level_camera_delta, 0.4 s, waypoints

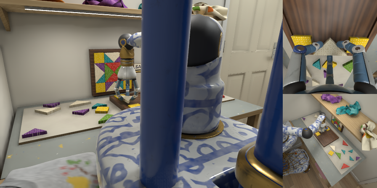R -63 278 866, 0 100 1, 3 1 -100, 42, tips 0 -29 147, 25 14 146, -26 14 146. Base. Camera 339, 0 29 96, 100 -2 0

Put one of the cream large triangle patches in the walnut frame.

R499512499500501500485t500503499i495497498m505498499 B500500500
